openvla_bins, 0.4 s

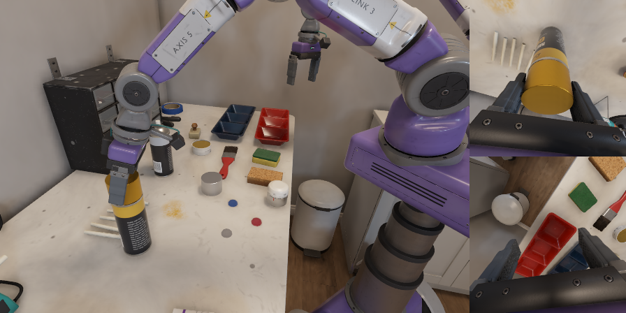R 237 -273 941, -3 86 51, -84 25 -48, 94. L -236 64 562, -32 83 47, 5 51 -86, 68. Camera 1267, 3 -86 -51

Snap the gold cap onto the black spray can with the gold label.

128 128 128 128 128 128 255 128 120 123 128 128 128 248
